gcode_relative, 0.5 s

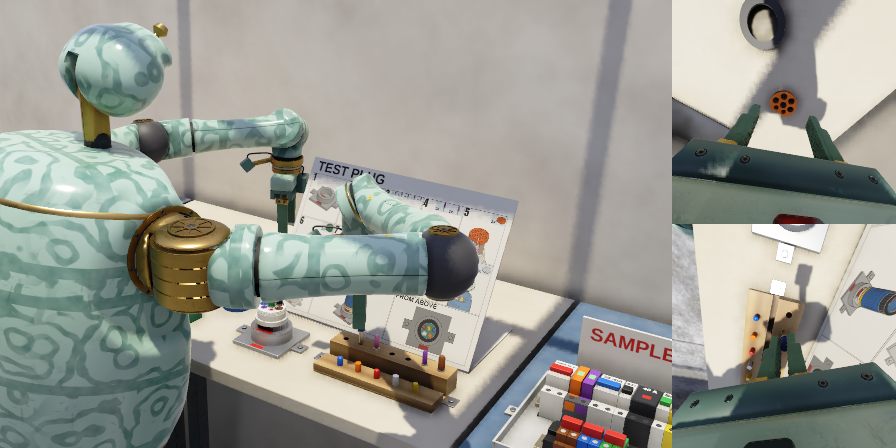R 439 -187 83, 1 0 -100, 76 65 1, 10. L 638 236 76, 0 1 -100, 80 61 1, 65. Base. Camera -456 -1060 748, 64 67 -37, 73 -69 2

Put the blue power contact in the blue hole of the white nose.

T1 G91 G1 X-15.4 Y37.9 Z58.8 A-0.3 B0.3 C0.0 S7.2
